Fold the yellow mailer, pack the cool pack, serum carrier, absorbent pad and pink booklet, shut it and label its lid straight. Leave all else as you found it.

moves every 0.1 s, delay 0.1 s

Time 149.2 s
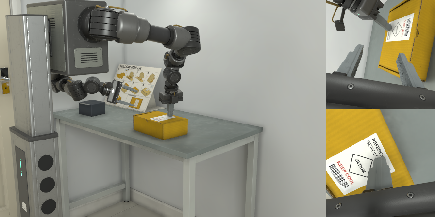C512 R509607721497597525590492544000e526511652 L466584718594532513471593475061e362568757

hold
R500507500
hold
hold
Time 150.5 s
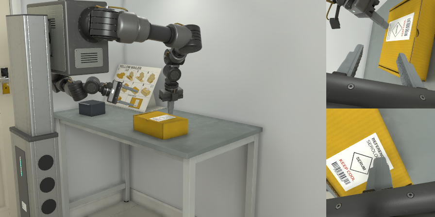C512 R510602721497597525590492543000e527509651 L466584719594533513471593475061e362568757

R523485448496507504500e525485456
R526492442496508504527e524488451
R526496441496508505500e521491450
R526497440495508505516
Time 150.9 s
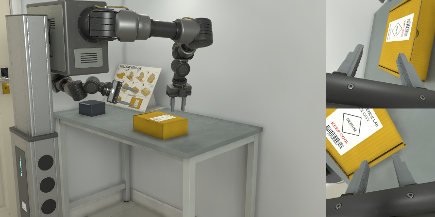C512 R519596700495598520594498534043e537503635 L466584718594532513471593475061e362568757

R526496441496508505500
R526496441496508504513
R524496445496507504500
R519497454496506503500
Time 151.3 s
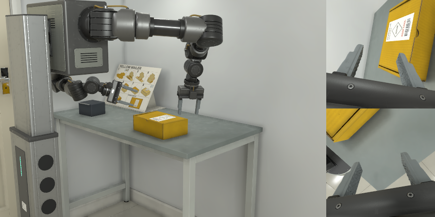C512 R530595676491598516597505523070e544501613 L466584718594532513471593475061e362568757

R512498473
R504499490
hold
hold
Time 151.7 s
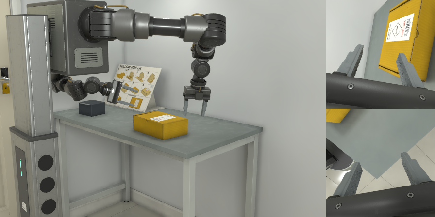C512 R534594667489598514598508519070e545500602 L466584718594533513471593475061e362568757

hold
hold
hold
hold
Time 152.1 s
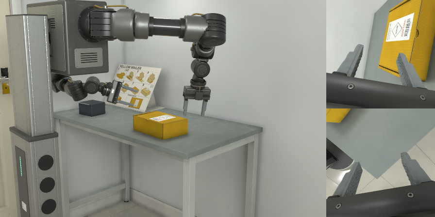C512 R534594667489599513598508519070e545500602 L466584718594533513471593475061e362568757

hold
hold
hold
hold
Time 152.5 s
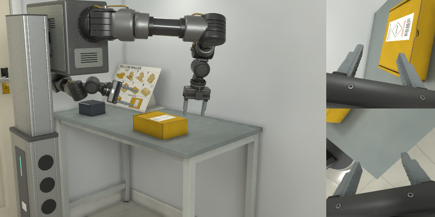C512 R534594667489599513598508519070e545500602 L466584718594533513471593475061e362568757

hold
hold
hold
hold
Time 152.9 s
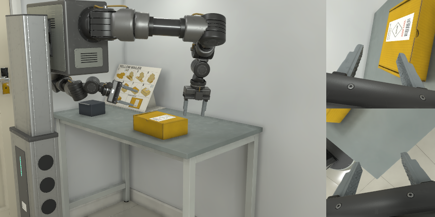C512 R534594667489599513598508519070e545500602 L466584718594533513471593475061e362568757

hold
hold
hold
hold
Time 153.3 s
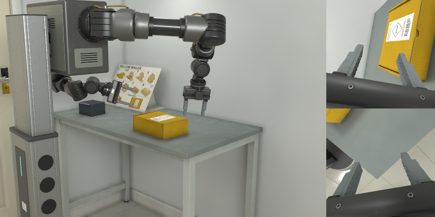C512 R534594667489599513598508519070e545500602 L466584718594533513471593475061e362568757

done
